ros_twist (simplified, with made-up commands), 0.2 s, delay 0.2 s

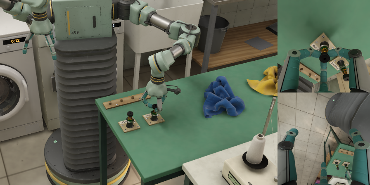R 262 -194 258, 0 0 -100, 0 100 0, 142, tips 0 -82 147, 71 41 147, -71 41 147. L 518 256 65, -1 0 -100, 100 3 -1, 19, tips 0 20 132, 14 -9 131, -15 -9 131. Camera 1793 -159 1118, -78 21 -59, 23 97 4

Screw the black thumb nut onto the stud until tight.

right_twist: {linear: {x: 0.000, y: 0.000, z: 0.000}, angular: {x: 0.00, y: 0.00, z: 0.00}}
right_gripper: {position: 0.142}
right_thumb: {thumb_x: 0.000, thumb_y: 0.000, thumb_z: 0.000}
right_index: {index_x: 0.000, index_y: 0.000, index_z: 0.000}
right_middle: {middle_x: 0.000, middle_y: 0.000, middle_z: 0.000}
left_twist: {linear: {x: 0.001, y: 0.002, z: 0.000}, angular: {x: 0.00, y: 0.00, z: -1.97}}
left_gripper: {position: 0.004}
left_thumb: {thumb_x: 0.000, thumb_y: -0.013, thumb_z: -0.009}
left_index: {index_x: -0.012, index_y: 0.009, index_z: -0.010}
left_middle: {middle_x: 0.018, middle_y: 0.009, middle_z: -0.011}
